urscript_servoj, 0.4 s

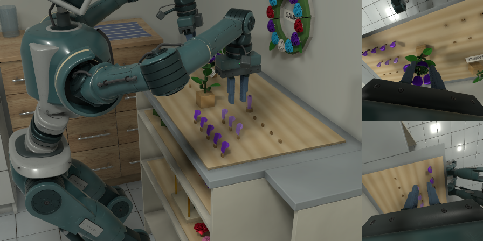R joints 141 63 -126 104 -67 95 128, 412 -342 181, 1 0 -100, -100 5 -1, 23. L joints 114 19 -88 95 107 -91 -136, 436 9 206, 15 -9 -98, 54 84 1, 35. Torso joints 312. Base. Camera -158 -1390 713, 32 83 -45, 93 -37 -2
servoj([2.4671, 1.1031, -2.2014, 1.8158, -1.1728, 1.6627, 2.2291]) # right
rq_move(202) # right
servoj([1.9958, 0.3351, -1.5337, 1.6497, 1.8589, -1.5892, -2.3694]) # left
rq_move(173) # left
set_torso([0.312])
set_base([0.000, 0.000, 0.0000])

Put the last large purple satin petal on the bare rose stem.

servoj([2.4666, 1.1027, -2.2014, 1.8149, -1.1727, 1.6626, 2.2285]) # right
servoj([1.9948, 0.3344, -1.5349, 1.6495, 1.8589, -1.5890, -2.3697]) # left
rq_move(160) # left
set_base([0.000, 0.000, -0.0001])
